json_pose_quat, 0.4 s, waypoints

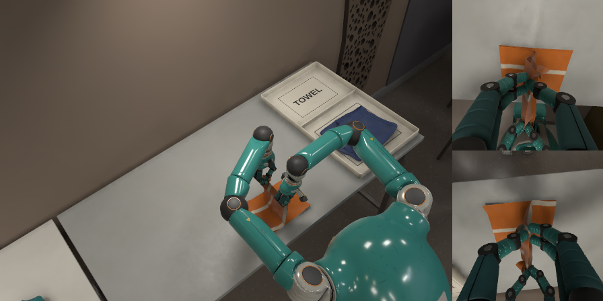R 418 29 948, 13 6 -99, -1 100 6, 0, tips 0 -7 143, 12 8 145, -12 10 146. L 543 30 943, -11 5 -99, 0 -100 -5, 0, tips 0 5 143, 12 -7 146, -12 -6 145. Base. Camera -257 657 2367, 55 -32 -77, -57 -82 -7
{"right": {"position": [0.418, 0.029, 0.948], "rotation": [0.065, -0.005, 0.997, 0.029], "gripper": 0.000, "thumb": [0.000, -0.007, 0.143], "index": [0.012, 0.008, 0.145], "middle": [-0.012, 0.010, 0.146]}, "left": {"position": [0.543, 0.030, 0.943], "rotation": [0.025, -0.998, -0.001, 0.054], "gripper": 0.000, "thumb": [0.000, 0.005, 0.143], "index": [0.012, -0.007, 0.146], "middle": [-0.012, -0.006, 0.145]}, "base": [0.000, 0.000, 0.000]}

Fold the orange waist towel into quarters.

{"right": {"position": [0.418, 0.076, 0.979], "rotation": [0.068, -0.006, 0.998, 0.013], "thumb": [0.000, 0.004, 0.138], "index": [0.012, -0.001, 0.141], "middle": [-0.012, -0.001, 0.141]}, "left": {"position": [0.543, 0.077, 0.974], "rotation": [0.013, -0.998, 0.000, 0.056], "thumb": [0.000, -0.007, 0.137], "index": [0.012, 0.004, 0.141], "middle": [-0.012, 0.005, 0.140]}}
